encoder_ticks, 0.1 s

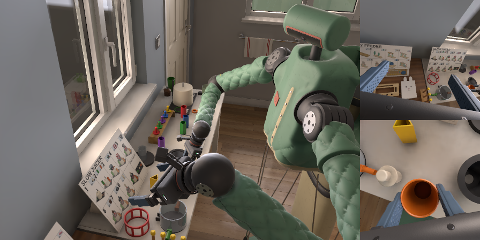R joints 36 50 -71 134 -149 84 62, 523 -132 127, 34 9 -94, 26 -97 0, 59. L joints 10 74 23 115 -79 72 -6, 661 549 655, 66 -49 -57, -54 -84 10, 110. Torso joints 860. Base. Camera 614 1144 1230, -4 -83 -55, -100 4 1
2456,2614,1237,3568,349,3003,2749,59,2163,2891,2305,3352,1145,2864,1983,110,860,0,0,2048

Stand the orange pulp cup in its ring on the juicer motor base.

2477,2617,1239,3584,370,3020,2755,53,2165,2893,2304,3352,1147,2864,1983,110,859,0,0,2048
